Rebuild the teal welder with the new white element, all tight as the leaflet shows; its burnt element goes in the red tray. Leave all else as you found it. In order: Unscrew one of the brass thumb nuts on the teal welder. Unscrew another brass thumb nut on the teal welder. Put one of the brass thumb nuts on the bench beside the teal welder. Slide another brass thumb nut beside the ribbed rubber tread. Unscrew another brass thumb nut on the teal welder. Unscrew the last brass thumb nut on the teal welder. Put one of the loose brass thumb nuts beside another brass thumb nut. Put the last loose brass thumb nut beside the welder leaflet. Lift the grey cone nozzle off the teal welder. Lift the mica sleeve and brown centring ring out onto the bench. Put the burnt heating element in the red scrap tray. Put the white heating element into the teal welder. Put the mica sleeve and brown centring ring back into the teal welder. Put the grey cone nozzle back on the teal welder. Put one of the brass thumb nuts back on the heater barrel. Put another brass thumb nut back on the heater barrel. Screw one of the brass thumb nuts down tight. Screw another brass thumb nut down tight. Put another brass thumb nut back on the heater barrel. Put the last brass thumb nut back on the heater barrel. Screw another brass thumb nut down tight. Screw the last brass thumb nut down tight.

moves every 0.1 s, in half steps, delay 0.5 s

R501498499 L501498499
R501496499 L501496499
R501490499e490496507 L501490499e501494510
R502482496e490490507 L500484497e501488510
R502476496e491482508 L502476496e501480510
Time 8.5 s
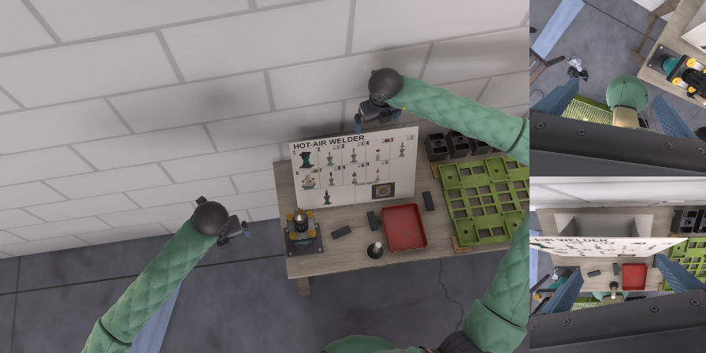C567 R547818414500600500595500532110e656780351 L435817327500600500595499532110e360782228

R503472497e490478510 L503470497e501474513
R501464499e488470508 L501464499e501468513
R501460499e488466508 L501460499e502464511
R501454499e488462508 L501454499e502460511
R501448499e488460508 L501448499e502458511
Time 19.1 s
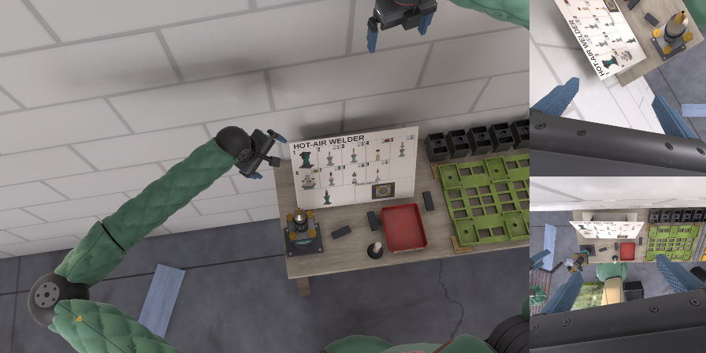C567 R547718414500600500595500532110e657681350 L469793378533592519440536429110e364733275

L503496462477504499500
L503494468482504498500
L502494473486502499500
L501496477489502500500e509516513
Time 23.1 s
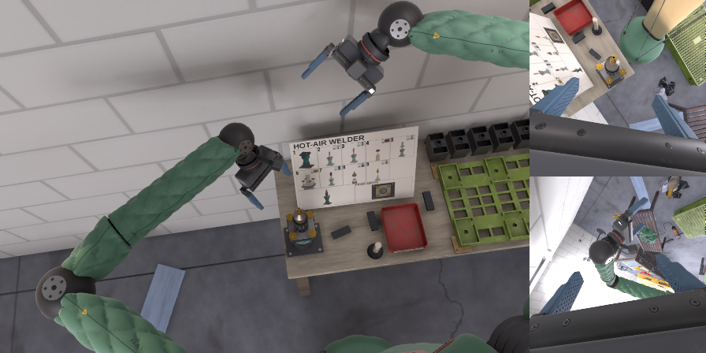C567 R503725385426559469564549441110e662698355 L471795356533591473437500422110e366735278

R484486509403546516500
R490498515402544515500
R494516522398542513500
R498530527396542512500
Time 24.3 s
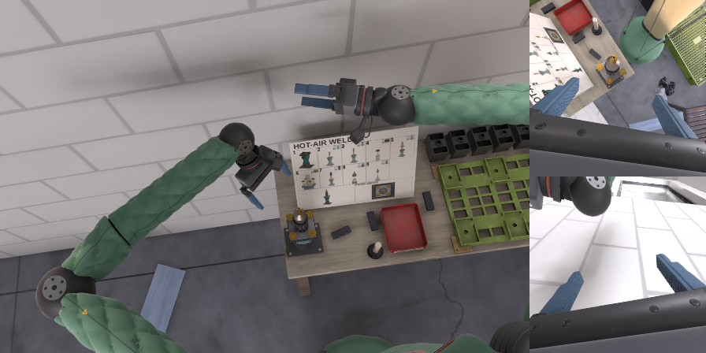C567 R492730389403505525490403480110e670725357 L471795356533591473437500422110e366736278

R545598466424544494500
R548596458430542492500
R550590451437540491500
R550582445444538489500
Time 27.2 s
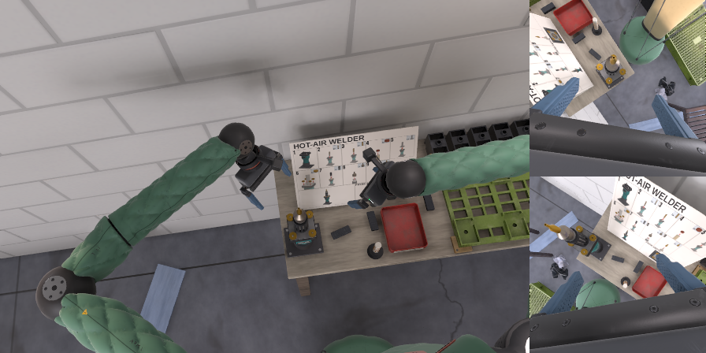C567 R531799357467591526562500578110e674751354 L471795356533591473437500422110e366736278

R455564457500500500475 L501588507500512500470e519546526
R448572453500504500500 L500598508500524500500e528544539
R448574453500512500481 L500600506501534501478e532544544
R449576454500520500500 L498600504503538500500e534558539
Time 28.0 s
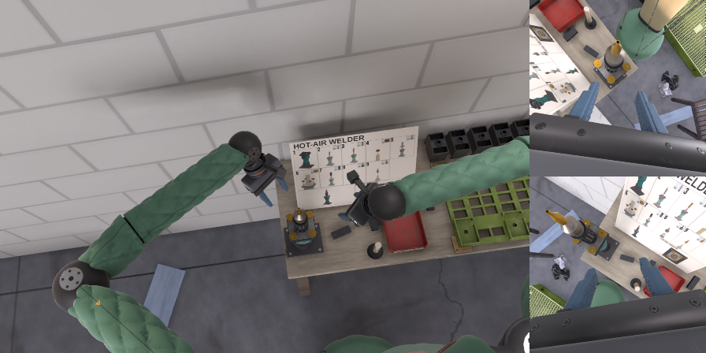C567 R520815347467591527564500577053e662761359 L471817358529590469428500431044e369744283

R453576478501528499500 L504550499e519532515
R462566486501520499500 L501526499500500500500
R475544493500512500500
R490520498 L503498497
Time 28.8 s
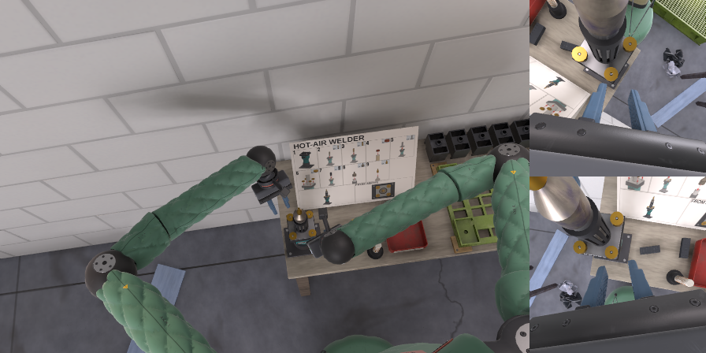C567 R500847336481591537589500546032e627794363 L471849359519590462411500455034e378760292

hold
R501498499
R503498500 L503496500
hold
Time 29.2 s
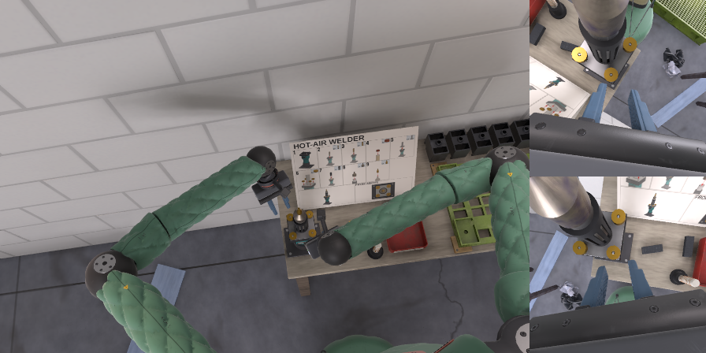C567 R499849336481591537589500545032e625796363 L471849359519591462411500455034e378760292

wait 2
R497512506e499498501 L510510490
R492524512501500501500e497500500 L519524485
R488530517 L523532484501502499500
R487530515 L523530484
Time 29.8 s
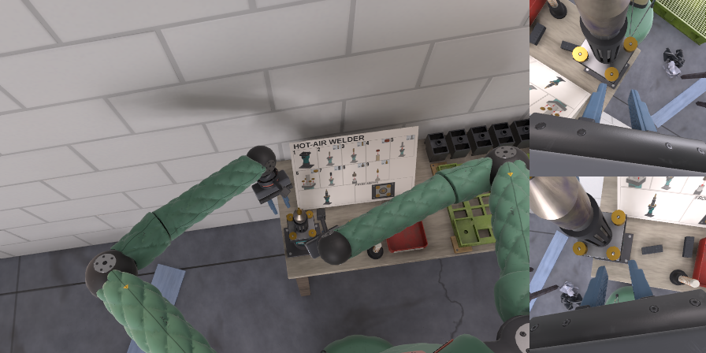C567 R499849336481591537589500545032e626796363 L471849359519591462411500455034e379760292

R488526511 L519526485
R490516507 L513518488
R494506503 L506508492
hold
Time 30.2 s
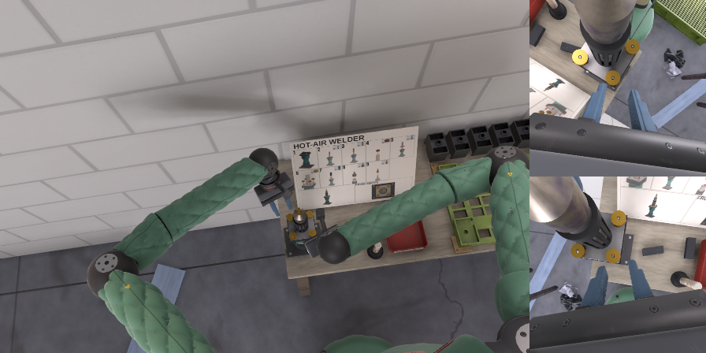C567 R498852338481591538589500545032e625796363 L473851358519591462411500455034e379762292

hold
R502498496500500500481 L501496499501500501479
hold
hold
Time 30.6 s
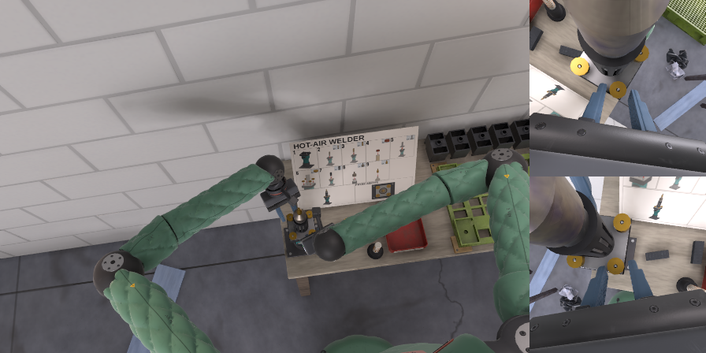C567 R496857341481591538589500545032e624798362 L477857356519591462410501456034e381766293

R501498499
hold
hold
R501498499500484500500 L501498499500482500500
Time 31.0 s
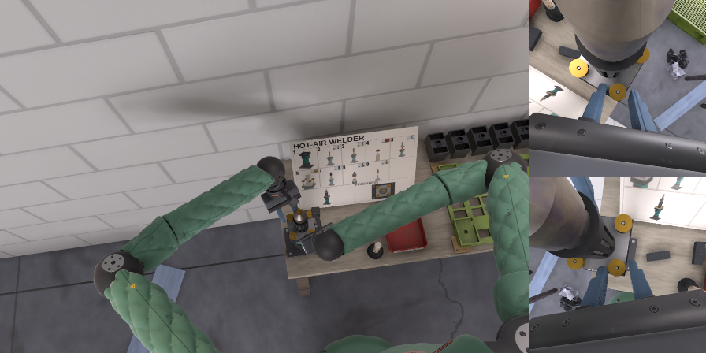C567 R495858341481591538589500545026e624798362 L477858355519591463410501456034e381766293

R501498499500468500500 L501498499500466500500e491506487
R501498499500462500500 L501498499500460500500
R501498499500462500500e522462512 L501498499500462500500
R501498499500462500500 L499498499499462499500
R501498499500462500510 L499498499499462499510
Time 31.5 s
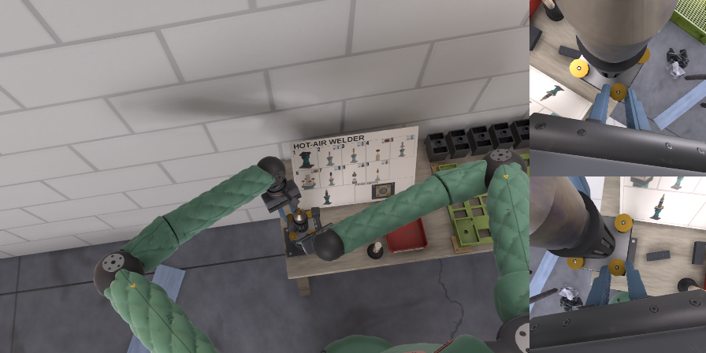C567 R495858341481591538589500545023e624798362 L477858355519591463410501456023e381766293

R501498499500478500505 L499496499500478500505
R501498499500492500500
L503496497
R500496500 L506498497
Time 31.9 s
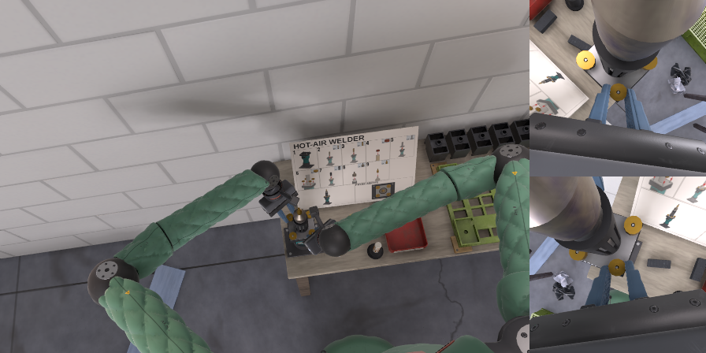C567 R496858341472591532575500566023e629792364 L477858355528591469425501434023e377766288

R490496501 L516496493
R480496505 L523496490
R490496510 L513496485
R505496509 L498496486e500500500
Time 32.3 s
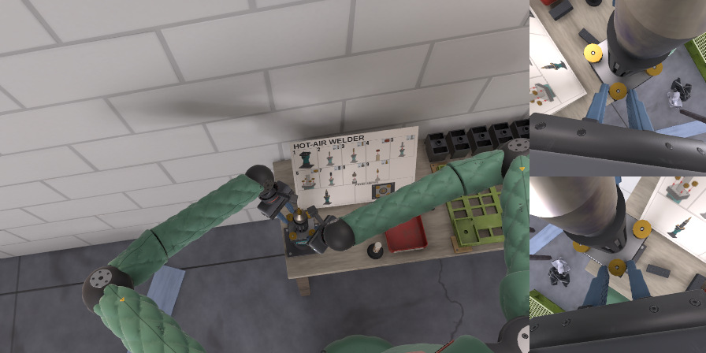C567 R496858341467591526562501578028e632788364 L477858355533591474438501422028e374767284

R524498494 L477498502500498500500e497498497
R533498480 L468496519e501500501
R524498475 L478498520e508506509
R502498485 L501498513e515506519
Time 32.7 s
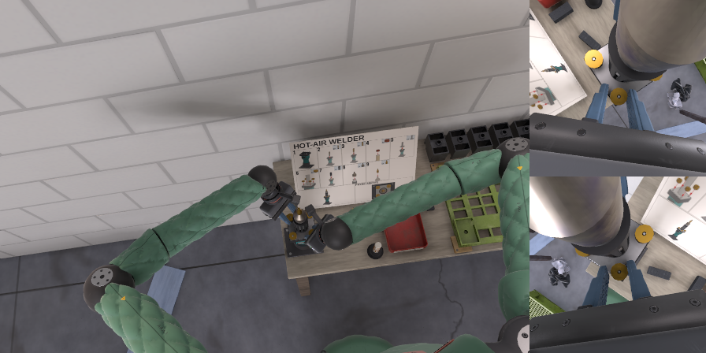C567 R493858342467591526562500578029e630788365 L479858354533591474438501422029e375768285

R479498501 L524498497
R470498517e467494512 L530498480
R479498519e481490509 L521498475
R501498513e504492502 L502496482
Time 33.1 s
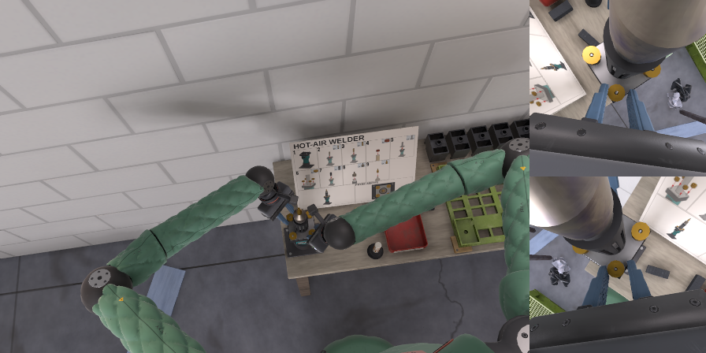C567 R496857341466591525562501578029e633788364 L476857355534591475438501422029e374767284

R526498495e523494495 L480498499
R533496477 L471496516
R524498475 L481498521
R501498483 L501498513
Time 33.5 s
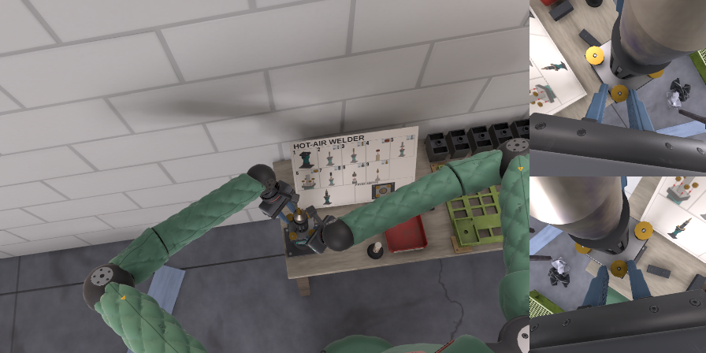C567 R494857342467591526563500578029e630788365 L478857355533591474438500422029e375767285

R479498501 L521498497
R468498519 L530498480
R478498520 L522498477
R501498513 L502496482
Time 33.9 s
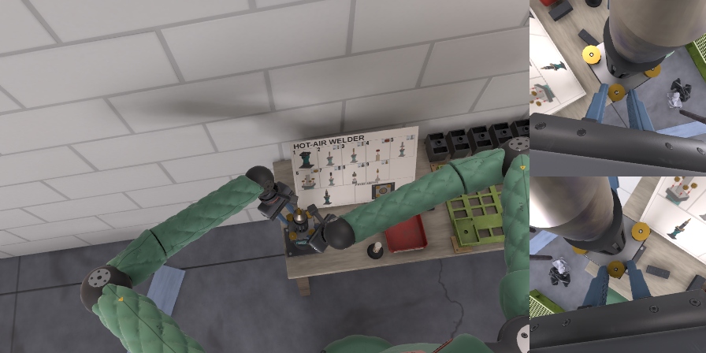C567 R496857341466591526562501578029e633787364 L476857355534591475438501422029e374767284

R526496495 L479496501
R535496479e526496495 L470496517e503494503
R524496475e511498498 L479498519e509498513
R501498483e489502502 L501498513
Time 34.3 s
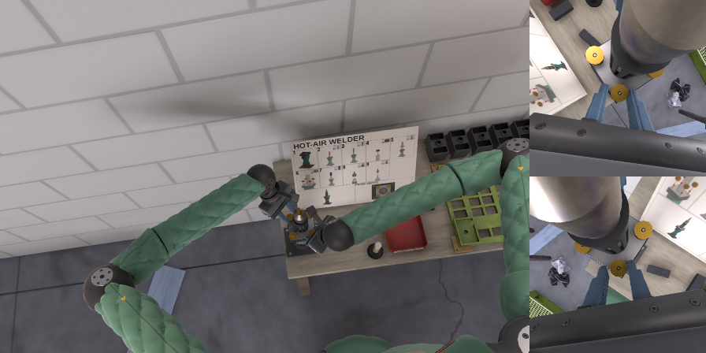C567 R494857342467591526563500578029e630788365 L478857355533591474438500422029e375767285

R479500501 L524498497
R468498519 L530498480
R478498520 L521496475
R501498513 L502496482
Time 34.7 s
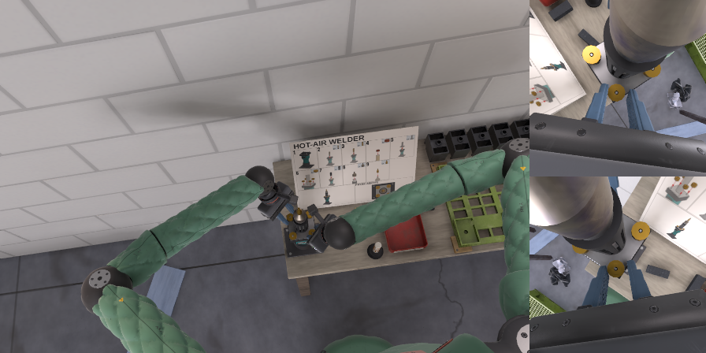C567 R497857341466591525562501578029e633788364 L476857355534591475438501422029e374767284

R524496494 L480496499
R535496479 L471496516
R524496475 L481498521
R501498483e489500502 L502498514
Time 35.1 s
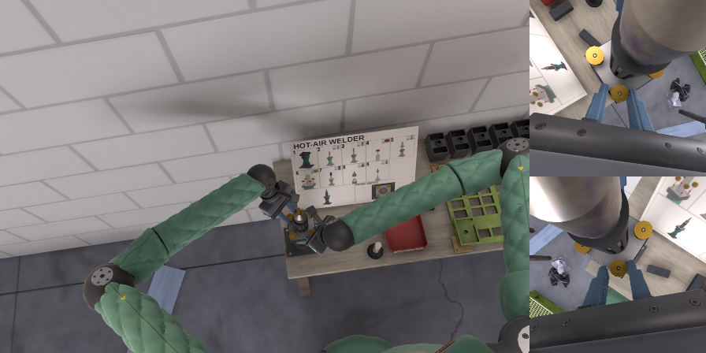C567 R494857342467591526563500578029e630788365 L478858355533591474438500422028e375767285

R479498501e473498509 L523498495
R468498519e468496510 L530498480e512502516
R478498520e483494508 L521498475
R499498514 L502496482
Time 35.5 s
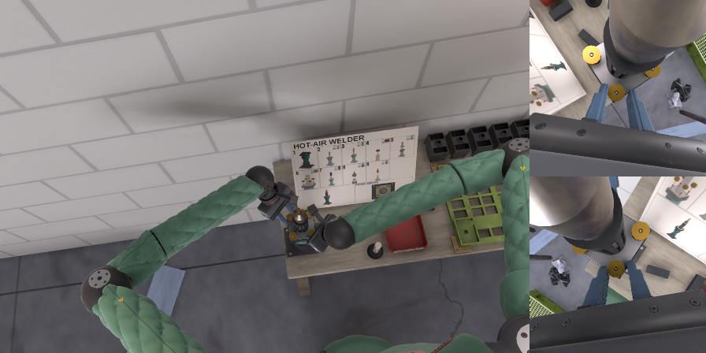C567 R497857341466591526562501578029e633788364 L476857355534591475438501422029e374767284

R524498494 L480498499
R533496477 L471496516
R524498475 L481496521
R502498482 L501498516
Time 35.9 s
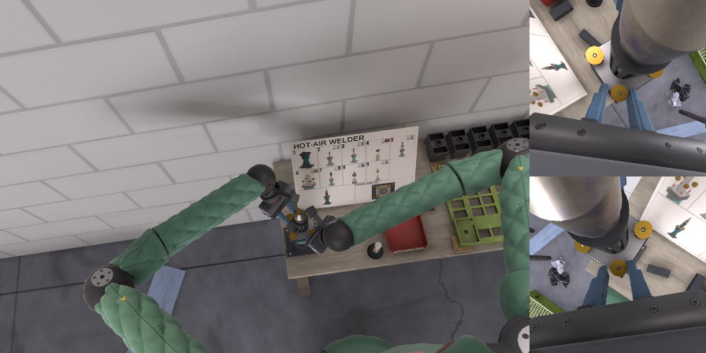C567 R494857342467591526563500578029e630788365 L478858355533591474438500422029e375767285

R479498501 L521498497
R468498519 L530498480
R478498520e481490509 L522498477e507502507
R501498513 L502496482
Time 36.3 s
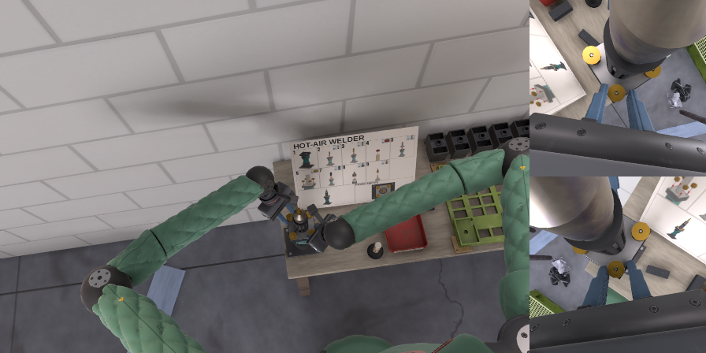C567 R496857341466591526562501578029e633788364 L476857355534591475438501422029e374767284

R524496497 L479496501
R535498479 L471496516
R524498475 L482498519
R502498482 L501498513
